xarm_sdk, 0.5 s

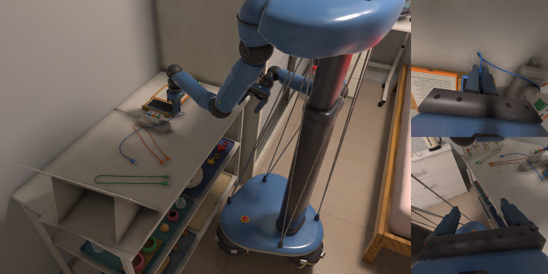R 233 -17 112, 6 91 -41, 100 -6 0, 92. L 552 151 36, 2 1 -100, -21 98 0, 11. Base. Camera -438 1085 1054, 48 -57 -67, -77 -64 -1
right.set_servo_cartesian([233.3, -17.4, 111.7, -180.0, -65.9, 86.4])
right.set_gripper_position(834)
left.set_servo_cartesian([552.0, 151.0, 35.6, 179.8, 1.0, -167.9])
left.set_gripper_position(97)
base.move(0.0, 0.0, 0.0)

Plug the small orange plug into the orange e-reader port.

right.set_servo_cartesian([233.6, -17.4, 111.6, -179.9, -65.9, 86.4])
left.set_servo_cartesian([552.1, 151.9, 41.0, 179.8, 0.9, -167.4])
left.set_gripper_position(187)
base.move(0.1, 0.0, 0.0)
